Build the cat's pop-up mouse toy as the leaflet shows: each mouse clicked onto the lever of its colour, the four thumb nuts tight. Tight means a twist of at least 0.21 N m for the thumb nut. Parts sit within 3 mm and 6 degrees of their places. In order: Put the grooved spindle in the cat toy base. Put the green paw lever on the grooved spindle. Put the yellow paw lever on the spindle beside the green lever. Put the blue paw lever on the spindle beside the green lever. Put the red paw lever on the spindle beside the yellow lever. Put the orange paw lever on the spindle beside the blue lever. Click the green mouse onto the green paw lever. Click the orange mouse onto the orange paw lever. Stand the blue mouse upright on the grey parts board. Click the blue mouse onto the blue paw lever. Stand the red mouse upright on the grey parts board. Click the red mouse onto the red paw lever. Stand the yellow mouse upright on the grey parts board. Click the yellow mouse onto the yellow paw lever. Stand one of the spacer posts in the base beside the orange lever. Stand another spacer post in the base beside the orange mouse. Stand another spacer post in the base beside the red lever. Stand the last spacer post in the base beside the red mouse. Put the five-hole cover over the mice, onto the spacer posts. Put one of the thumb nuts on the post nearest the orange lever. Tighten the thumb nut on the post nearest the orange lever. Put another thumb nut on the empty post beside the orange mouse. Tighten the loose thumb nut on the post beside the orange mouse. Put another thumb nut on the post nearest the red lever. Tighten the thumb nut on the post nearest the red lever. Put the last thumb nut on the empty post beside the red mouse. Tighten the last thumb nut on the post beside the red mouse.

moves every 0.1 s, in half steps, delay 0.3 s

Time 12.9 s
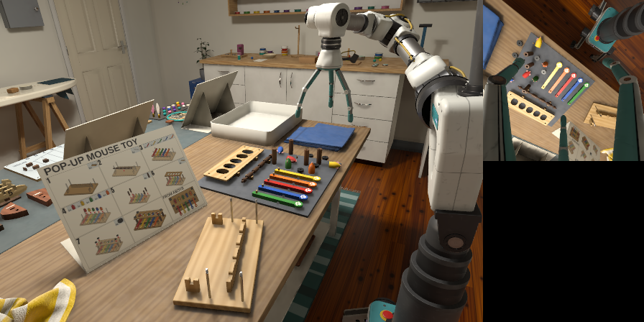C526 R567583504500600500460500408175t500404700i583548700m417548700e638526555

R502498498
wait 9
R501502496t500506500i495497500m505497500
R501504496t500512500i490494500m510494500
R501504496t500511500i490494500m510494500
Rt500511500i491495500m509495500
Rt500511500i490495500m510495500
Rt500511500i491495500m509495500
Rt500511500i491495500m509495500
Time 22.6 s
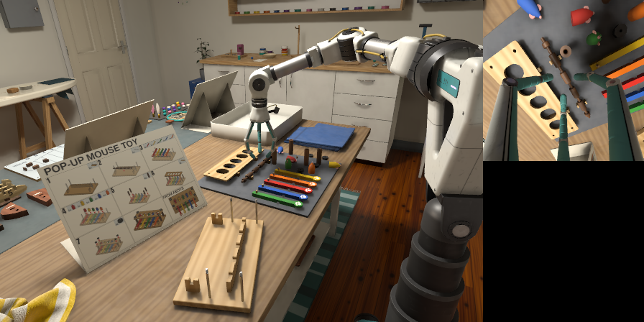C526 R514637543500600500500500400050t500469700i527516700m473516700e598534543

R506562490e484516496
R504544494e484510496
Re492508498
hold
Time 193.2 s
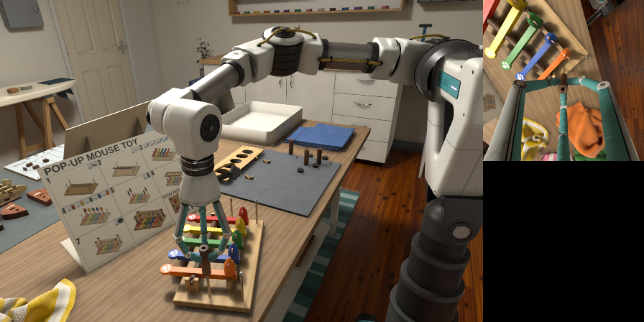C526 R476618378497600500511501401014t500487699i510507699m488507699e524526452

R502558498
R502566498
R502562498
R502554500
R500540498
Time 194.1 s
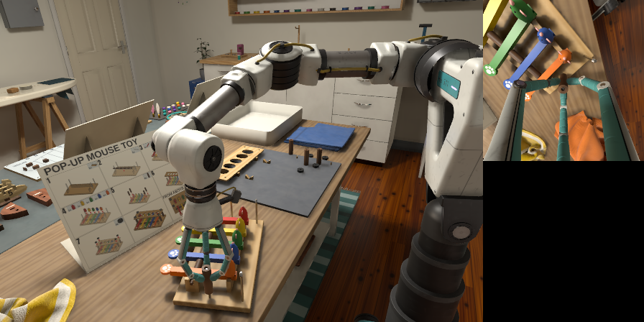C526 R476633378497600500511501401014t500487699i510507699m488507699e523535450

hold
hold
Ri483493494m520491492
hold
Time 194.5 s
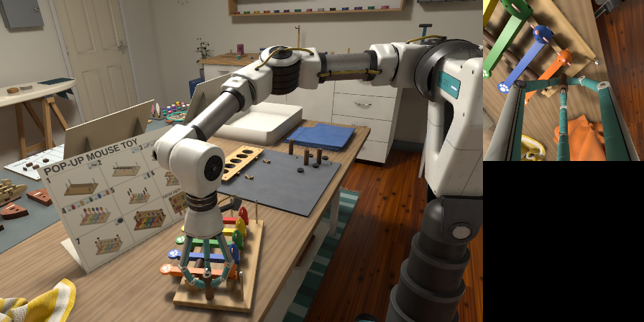C526 R476637378497600500511501401014t500487699i510507699m488507699e523537450

hold
R502500500500498500500t500505498i491496497m510495496
Rt500499500i499500500m500499500
Ri501500500m499500500
R500496498t500499500i501501500m499501500
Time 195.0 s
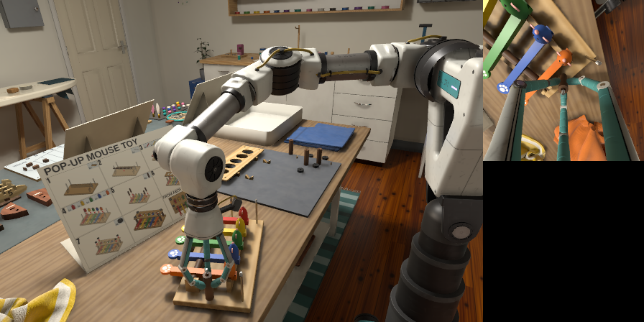C526 R476637378497600500511500401014t500487699i511507699m488507699e523537450

R500474498500502500500t500498500i502501500m499501500
R500444498t500497500i502501500m498501500
R502404500t500494501i506503500m495503500
R508376506
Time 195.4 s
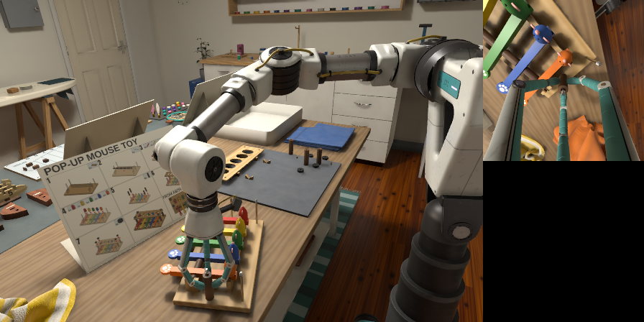C526 R476637378497600500512500401018t500485699i512508699m486508700e523537450

R520366528i504502500
R537378556t500498500i502501500
R553416589500500498500m499500500
R568454613i501500500
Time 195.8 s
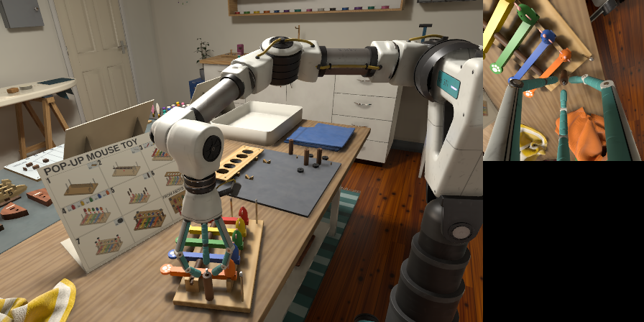C526 R476625378497600500511500401029t500479699i517511699m482511700e523530452

R576486627e540468637
R580504633
R582512633
R582514633
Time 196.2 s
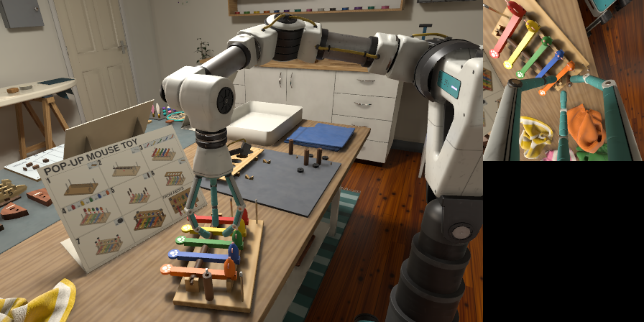C526 R483609390496600500511500401033t500477700i519512699m480511700e527519468

R582514633502500496500
R582514631
R582514631
R582516631e596506617
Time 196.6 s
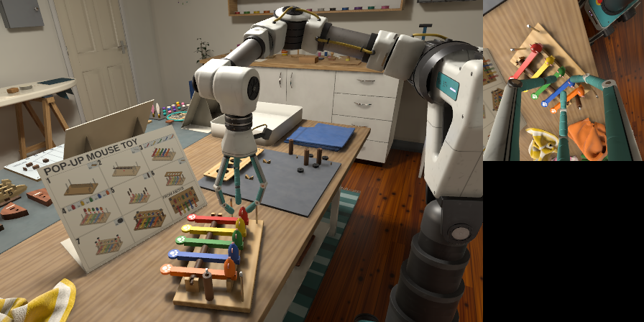C526 R496610413496600499512500401033t500477700i520512699m480511700e536515491

R582516631e608510617
R582516631e618512610
R580514631e625520602
R580514633e637524596
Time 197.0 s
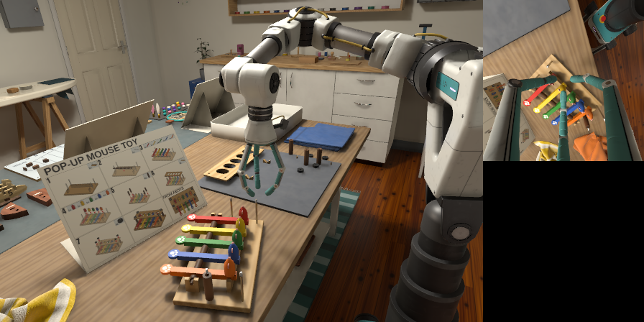C526 R509613435497600500511500401033t500477700i520512699m480511700e550516512

R580514633502500496500
R582514631
R582514631
R582514631
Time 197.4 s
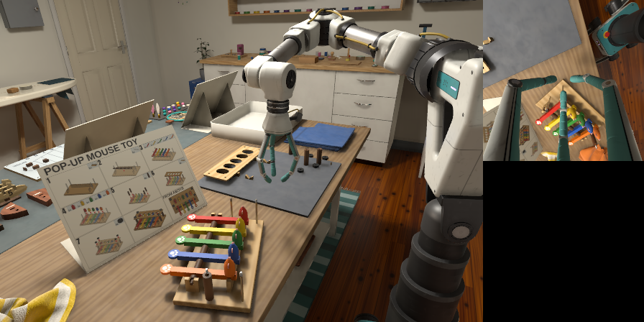C526 R524616461498600499511500401033t500477700i520512699m480511700e576519533

R582514631
R582514631
R582514631
R580516633502500498500
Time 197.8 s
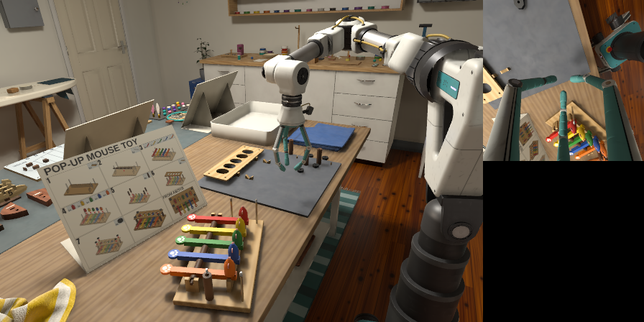C526 R535619480499600499511500401033t500477700i520512699m480511700e597525542

R580516631
R580516633e648564472
R582514631502500498500e634566464
R582514631
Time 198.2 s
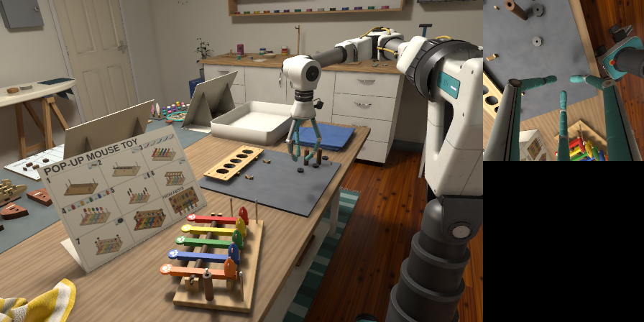C526 R549621503499600499512499401033t500477700i520512699m480511700e626536545

R580518629
R578522625502500498500
R565528603e562530469
R549530575e542522477
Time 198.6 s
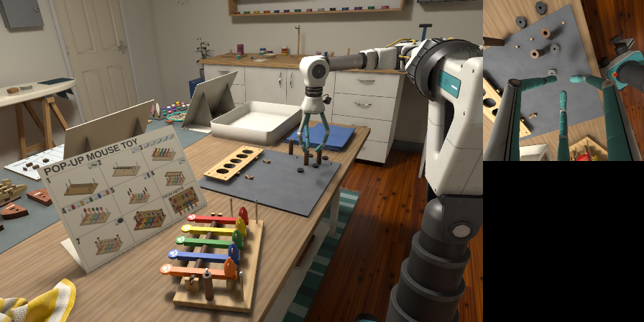C526 R562624525499600499512499401033t500477700i520512699m480511700e650547540

R529522544
hold
R504502504
hold
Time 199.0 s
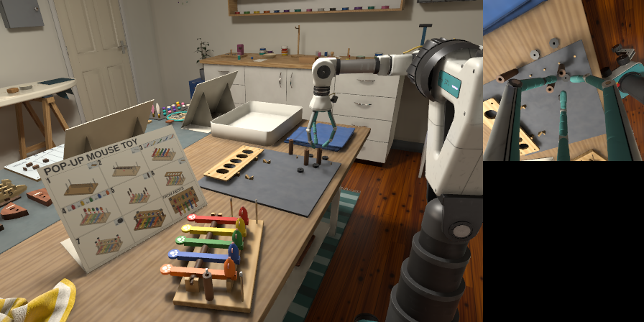C526 R573629544500600499512499401033t500477700i520512699m480511700e661552535

hold
hold
hold
hold
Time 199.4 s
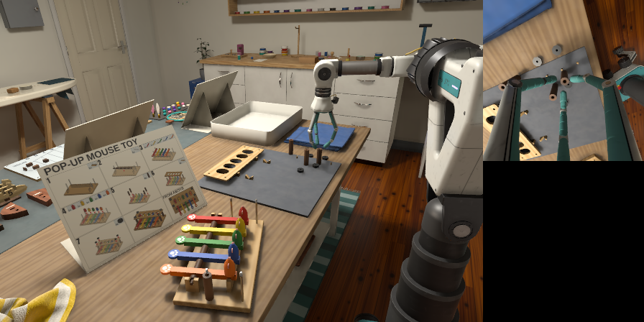C526 R574630546500600500512500401033t500477700i520512699m480511700e663553534

hold
R500496496
hold
hold
R500498498
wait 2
R504514496
R506530496
R508542496
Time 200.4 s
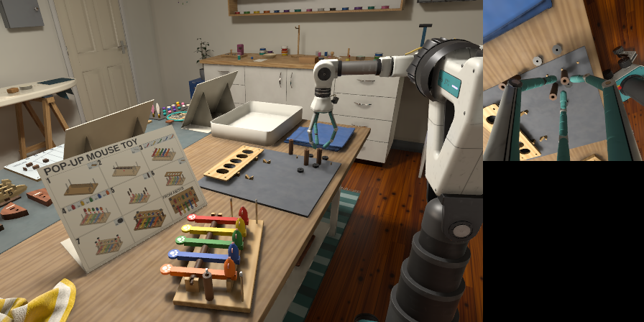C526 R574630546500600500512500401033t500477700i520512699m480511700e662553534

R506544498t500503500i498498500m503498500
R504532496t500505500i496497500m505497500
R502516496500498500500t500505500i496498500m505497500
Rt500505500i496498500m505497500
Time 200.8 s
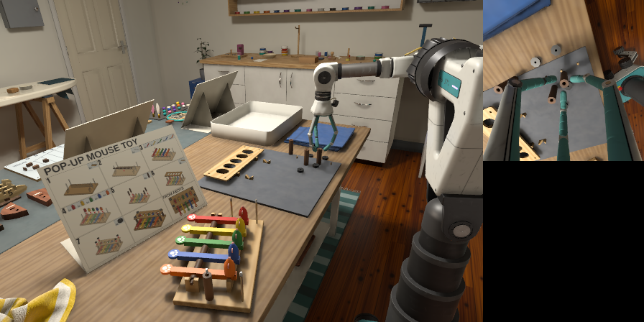C526 R575635546500600500512500401033t500477700i520512699m480511700e662553534

R502498498500500500500t500505500i496498500m505497500
Rt500505500i496498500m505497500e500510498
Rt500501500i496497500m501499500
Rt500505498i494496498m507496497
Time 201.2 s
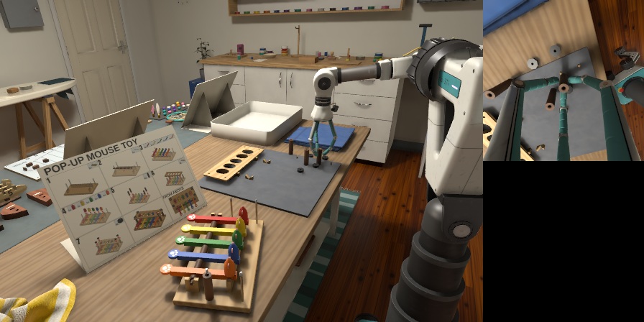C526 R575639546501600500512500401021t500483700i515509699m486508700e662552535

Rt500510496i488493495m514492494
R500498496t500514494i483491492m519489491
hold
R500482498t500512496
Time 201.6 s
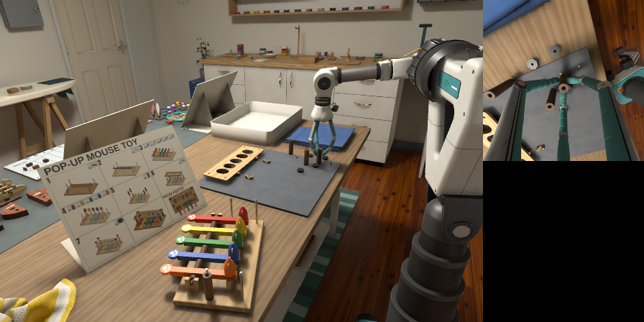C526 R575639546501600500512500401016t500486700i513507700m488507700e662553534

R502458498m518489492
R494434480
R479422448
R461428413e470490516
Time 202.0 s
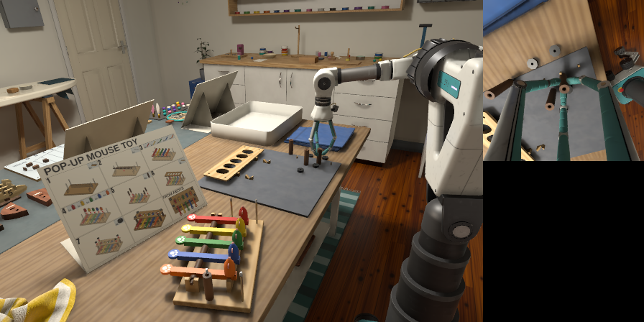C526 R575638546501600500512500401013t500488698i512506699m489507700e662553534

R444446381e446478529
R438464363i483493493e426468535
R434476355e407456539
R434480351498500500500e391446539
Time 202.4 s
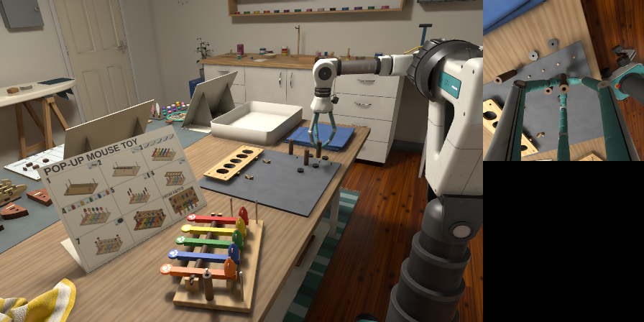C526 R572628540500600500512500401013t500487698i512506699m489507700e661552535

R434482351
R434484349
R434484349
R434484349e330430500
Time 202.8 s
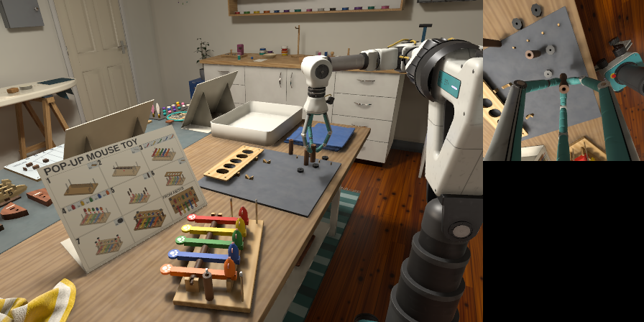C526 R560622514501600501512501401013t500487698i512507699m488506700e639542544

R436482349e324428484
R434482351498500500500e320432468
R434482351e323442452
R434484349e327452436
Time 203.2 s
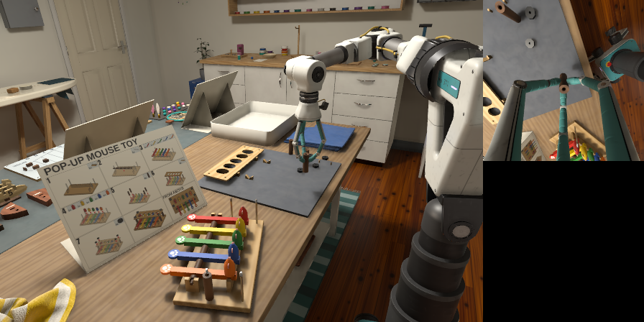C526 R548620489501600500512500401013t500487698i512507699m488506700e610529545

R436484349e335462422
R434482351e347468412
R434482349e359474406
R436484351e369486396
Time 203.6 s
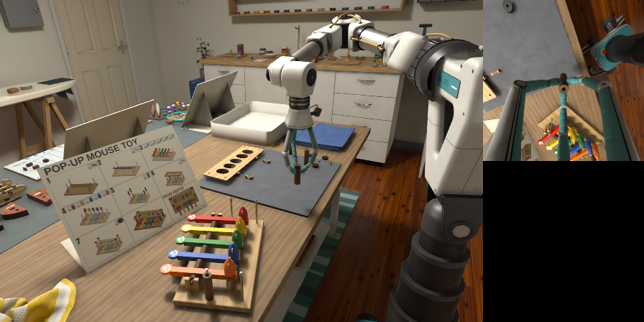C526 R538618468501600500512500401013t500487698i512507699m488506700e585521538

R434484349e381488392
R436484349498500500500e390492383
R434484349e402494381
R434482351
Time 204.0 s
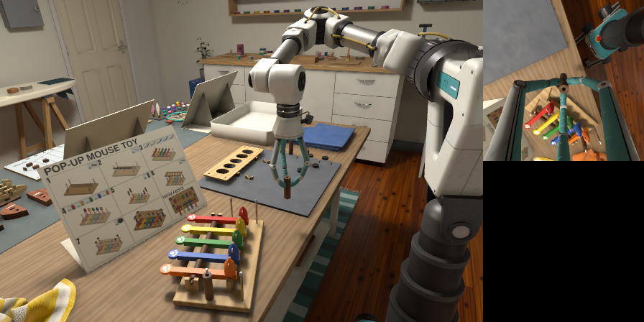C526 R527615444501600500512500401013t500487698i512507699m488506700e559516521

R436484351
R434484351
R434482351
R434484351
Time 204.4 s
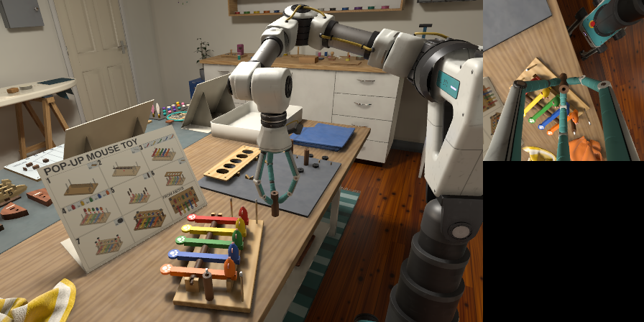C526 R516613419502600500512500401013t500487698i512507699m488506700e541514500

R436486351
R442496367498500502500
R455508393
R471516428t499511497i483493494m520490492
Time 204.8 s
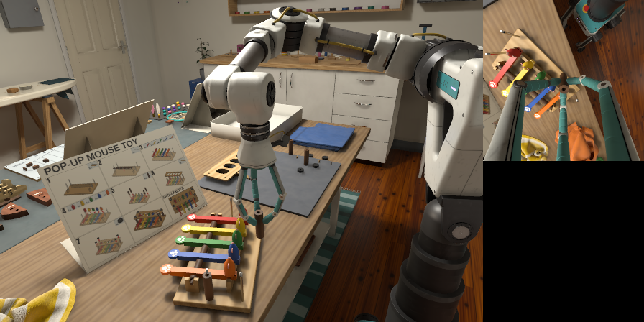C526 R504611395502600500512500401013t500487698i512507699m488506700e530516477

R485512462498500502500
hold
hold
hold
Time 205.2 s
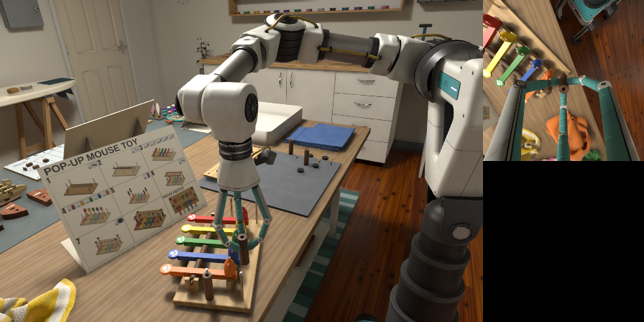C526 R495612375502600500512499401013t500487699i512507699m488507700e525520457

hold
hold
R502500500
hold
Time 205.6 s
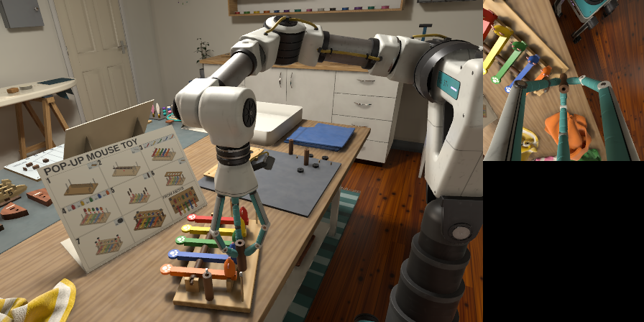C526 R495612374501600499512499401014t500487699i512507699m488507700e525520456

hold
R502502500
R502506502498500502500
R500508504496500504500
R500510504
R502510502
R502512500
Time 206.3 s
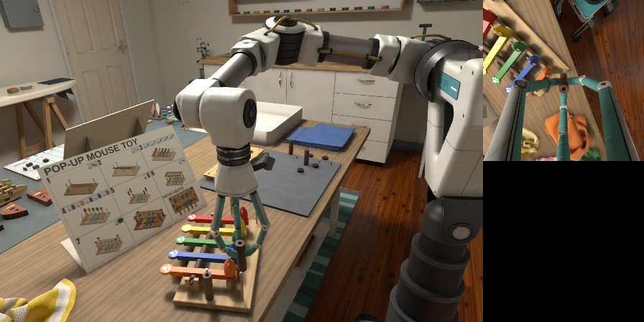C526 R495613375501600498512498401014t500487699i512507699m488507700e525521458

R502512498500500502500
R502512498
R502510498
R502510498
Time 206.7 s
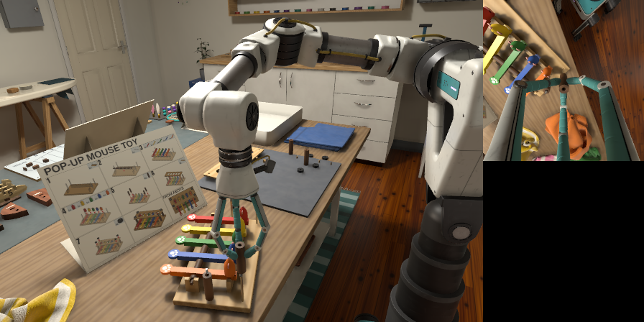C526 R495615375500600497512497401014t500487699i512507699m488507700e525521459

R502510498
R502508498
hold
hold
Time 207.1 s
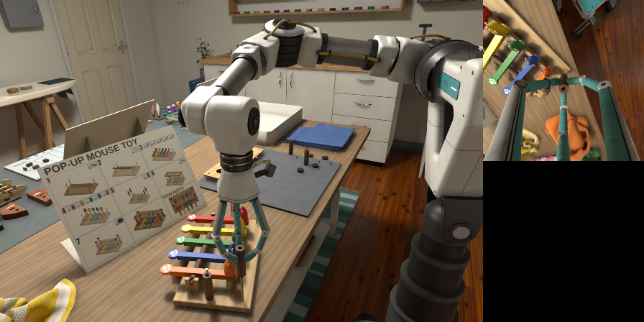C526 R495617375499600497512497401014t500487699i512507699m488507700e525522459

hold
R502518498t499510497i483494494m520489491
R502536498
R502556498
